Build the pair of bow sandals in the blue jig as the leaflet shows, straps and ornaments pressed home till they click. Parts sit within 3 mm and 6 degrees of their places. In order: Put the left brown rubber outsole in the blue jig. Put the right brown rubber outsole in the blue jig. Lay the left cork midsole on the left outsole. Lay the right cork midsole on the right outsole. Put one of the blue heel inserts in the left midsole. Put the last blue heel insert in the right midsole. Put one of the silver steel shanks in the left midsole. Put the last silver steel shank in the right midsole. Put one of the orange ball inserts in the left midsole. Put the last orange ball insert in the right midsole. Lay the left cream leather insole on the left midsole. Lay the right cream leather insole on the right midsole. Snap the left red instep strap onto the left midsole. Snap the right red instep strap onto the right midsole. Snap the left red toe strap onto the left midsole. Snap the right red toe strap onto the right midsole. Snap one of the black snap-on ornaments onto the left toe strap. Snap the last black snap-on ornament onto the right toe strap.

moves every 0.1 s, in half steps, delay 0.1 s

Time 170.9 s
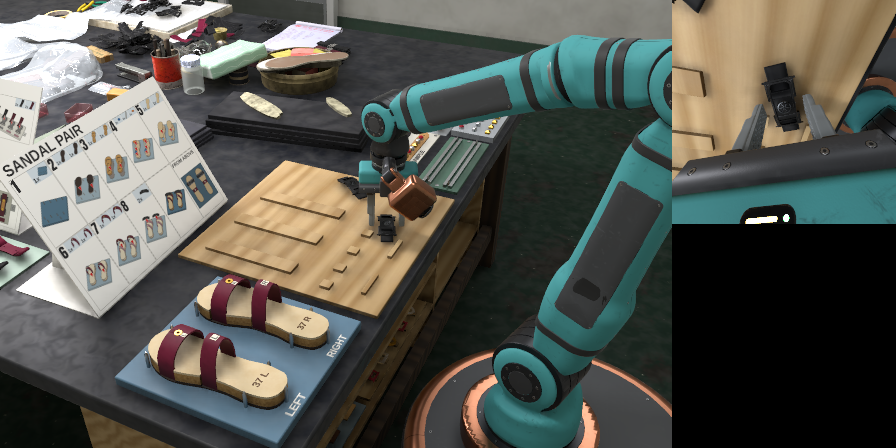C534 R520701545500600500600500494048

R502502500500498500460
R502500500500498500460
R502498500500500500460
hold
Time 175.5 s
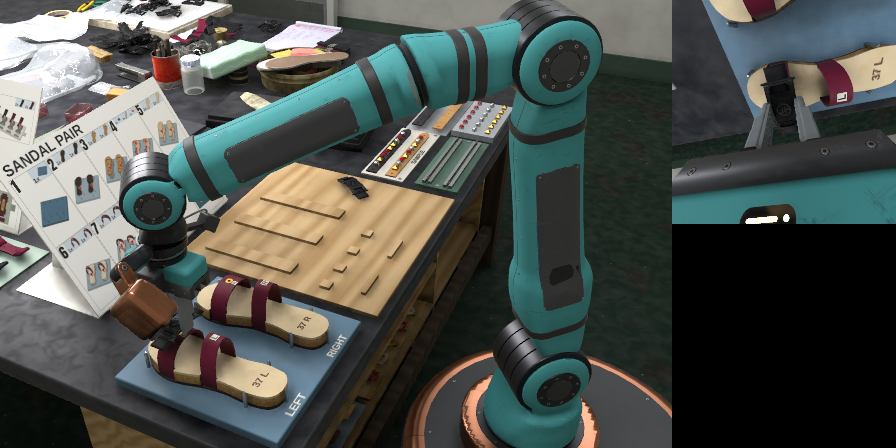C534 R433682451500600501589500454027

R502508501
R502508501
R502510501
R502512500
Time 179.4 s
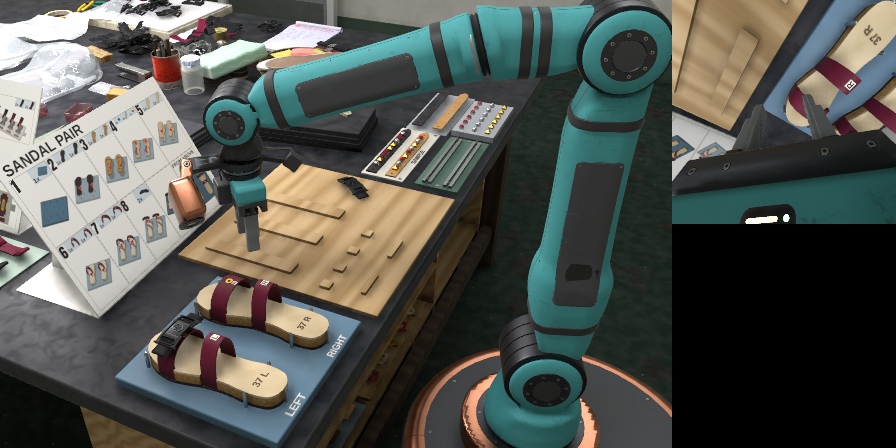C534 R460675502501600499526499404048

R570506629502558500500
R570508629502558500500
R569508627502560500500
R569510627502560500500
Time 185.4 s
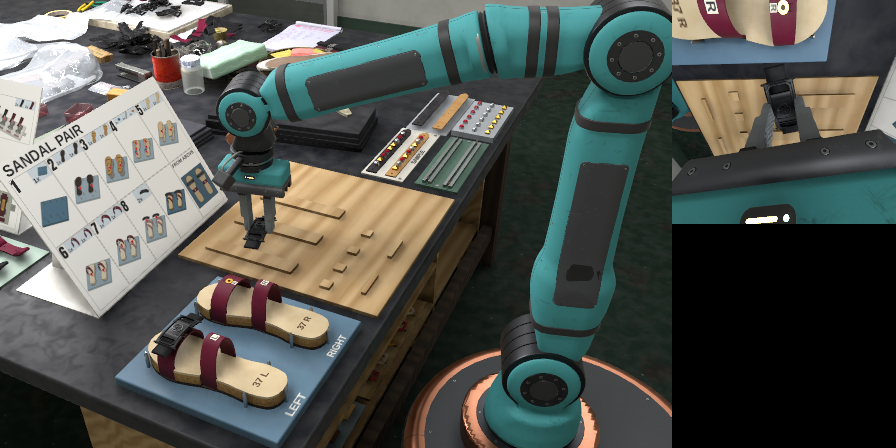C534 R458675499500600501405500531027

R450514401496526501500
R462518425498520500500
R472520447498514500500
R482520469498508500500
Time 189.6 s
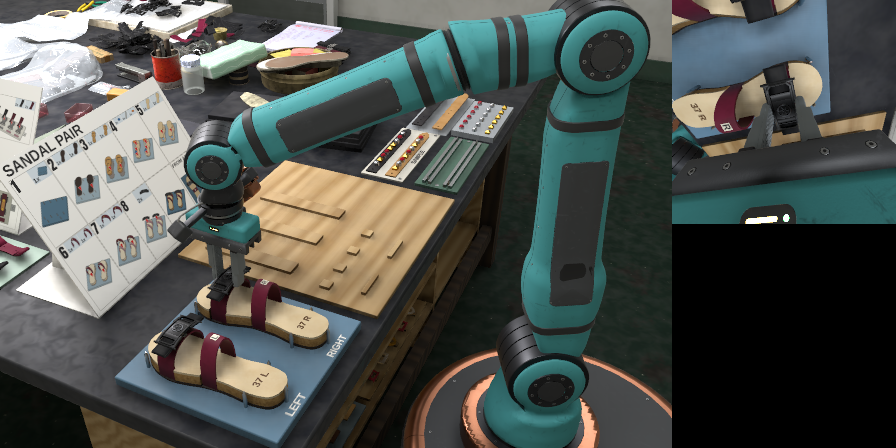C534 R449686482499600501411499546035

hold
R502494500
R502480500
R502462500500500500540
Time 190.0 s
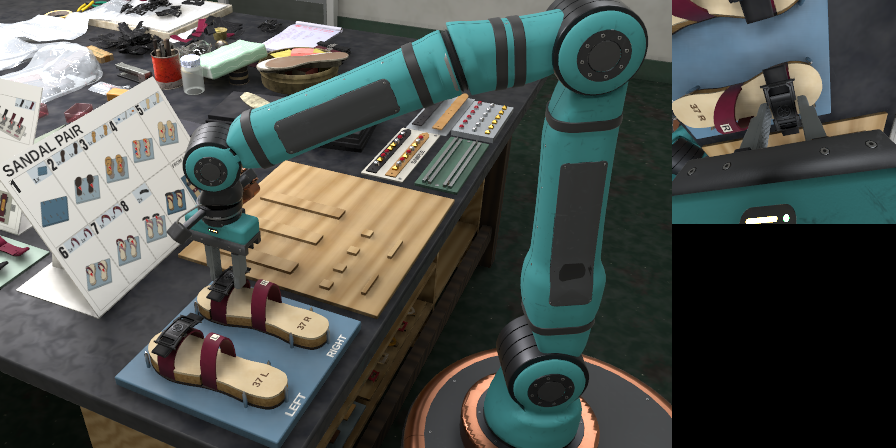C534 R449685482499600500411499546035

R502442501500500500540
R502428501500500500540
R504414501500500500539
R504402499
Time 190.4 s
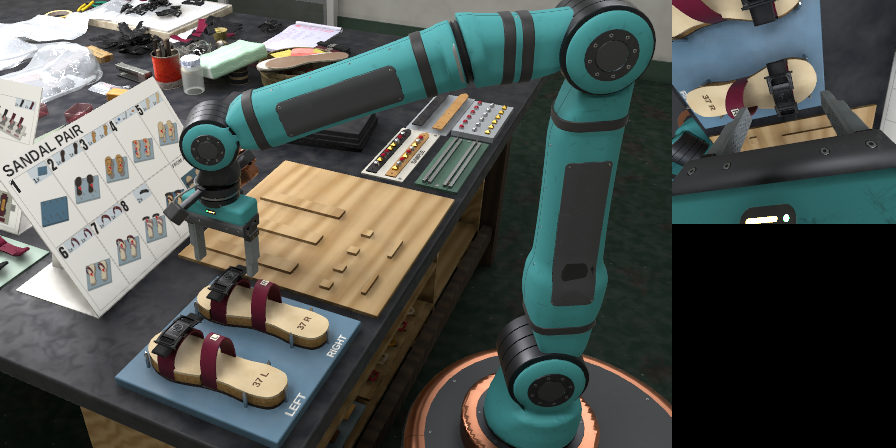C534 R449673482499600500411499546110

R504406499
R502420500
R502442501
R502460501
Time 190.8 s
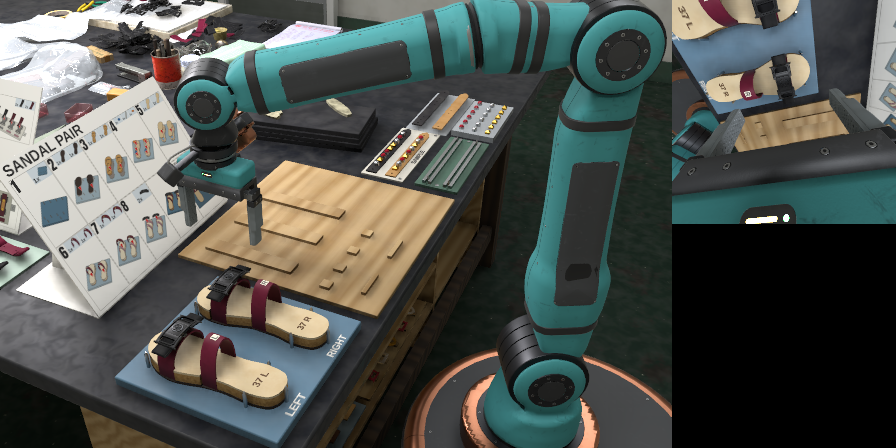C534 R449658482499600501411499546110

R502478501
R502490500
hold
R502498500
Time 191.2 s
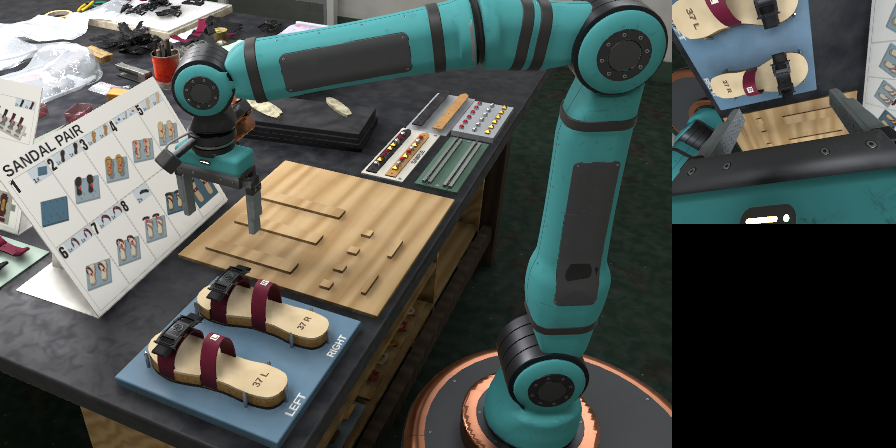C534 R449656482499600500411499546110

hold
hold
hold
hold
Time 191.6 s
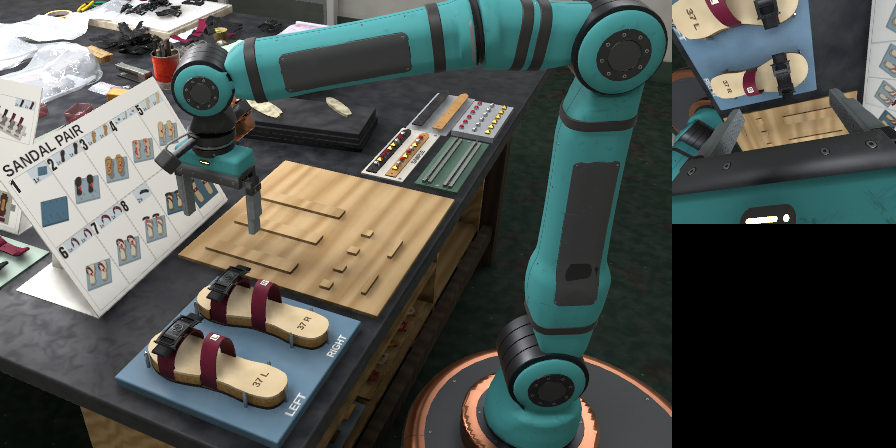C534 R449656482499600500411499545110

hold
hold
hold
hold
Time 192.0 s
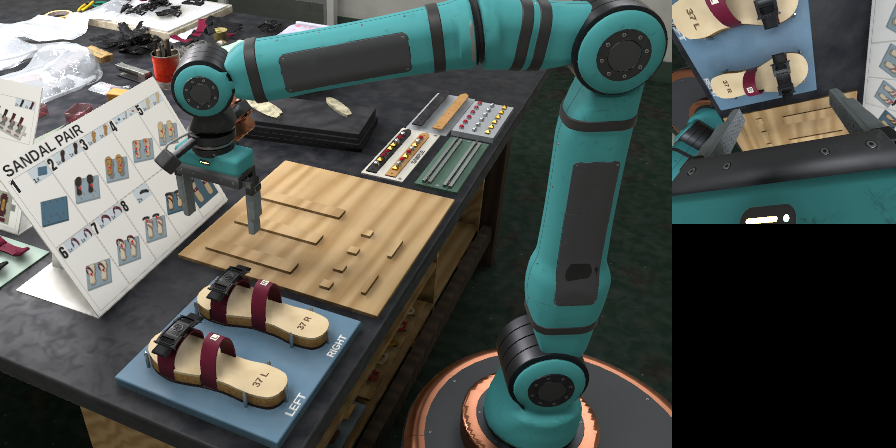C534 R449656482499600500411499545110

done
